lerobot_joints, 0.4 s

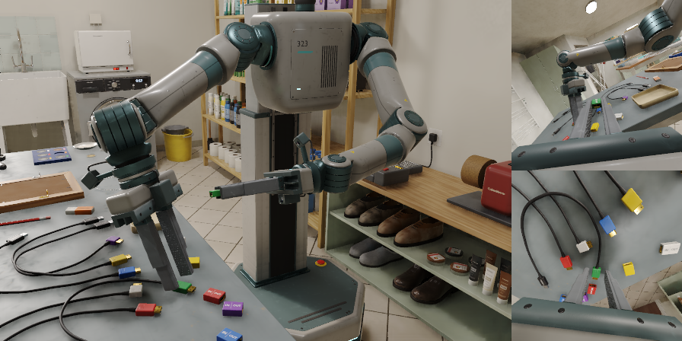R joints 40 59 -18 70 -107 91 -47, 633 -626 26, 26 22 -94, -65 76 0, 37. L joints 57 -16 -82 59 -28 19 63, 518 -489 110, -5 -100 0, -95 5 -31, 21. Torso joints 648. Camera 1269 -809 418, -84 44 -31, 46 89 -1
{"right_j1.pos": 39.6, "right_j2.pos": 59.1, "right_j3.pos": -17.6, "right_j4.pos": 70.0, "right_j5.pos": -107.0, "right_j6.pos": 90.7, "right_j7.pos": -47.5, "right_grip.pos": 29, "left_j1.pos": 56.9, "left_j2.pos": -16.5, "left_j3.pos": -82.4, "left_j4.pos": 58.8, "left_j5.pos": -27.7, "left_j6.pos": 19.0, "left_j7.pos": 63.3, "left_grip.pos": 17, "t1.pos": 648.3}

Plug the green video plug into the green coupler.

{"right_j1.pos": 39.0, "right_j2.pos": 58.7, "right_j3.pos": -17.8, "right_j4.pos": 69.5, "right_j5.pos": -107.2, "right_j6.pos": 89.8, "right_j7.pos": -47.8, "right_grip.pos": 29, "left_j1.pos": 56.9, "left_j2.pos": -16.5, "left_j3.pos": -82.4, "left_j4.pos": 58.8, "left_j5.pos": -27.7, "left_j6.pos": 19.0, "left_j7.pos": 63.3, "left_grip.pos": 0, "t1.pos": 648.4}
